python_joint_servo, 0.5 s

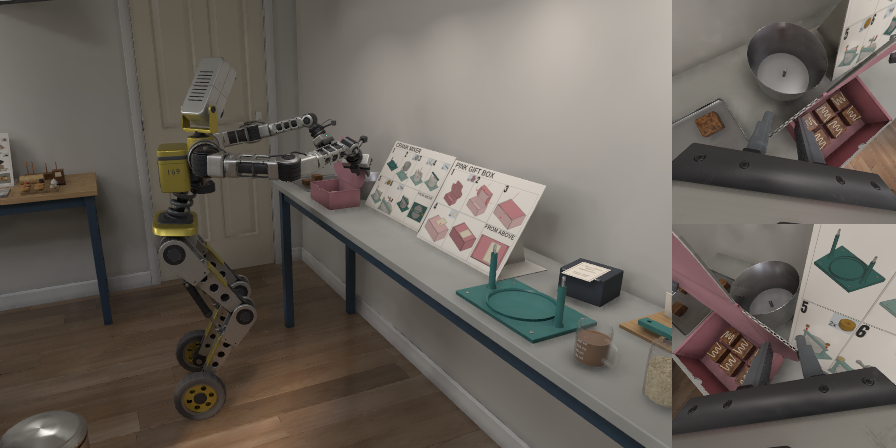R joints 87 26 -76 58 101 -53 -27, 676 -74 151, 46 61 -64, 80 -60 0, 34. L joints 90 43 -75 76 88 -66 -3, 631 201 167, 50 -36 -79, -58 -81 0, 32. Torso joints 324. Base. Camera 29 -2154 632, 24 92 -31, 97 -25 -1
right.servo_j([1.511, 0.447, -1.334, 1.015, 1.770, -0.918, -0.470])
right.gripper.move(0.034)
left.servo_j([1.572, 0.745, -1.317, 1.325, 1.543, -1.159, -0.053])
left.gripper.move(0.032)
torso.move(0.324)
base.move(0.000, 0.000, 0.000)

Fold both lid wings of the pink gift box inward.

right.servo_j([1.580, 0.541, -1.467, 1.301, 1.491, -0.809, 0.073])
right.gripper.move(0.021)
left.servo_j([1.660, 0.752, -1.421, 1.454, 1.426, -1.192, 0.315])
left.gripper.move(0.021)
torso.move(0.317)
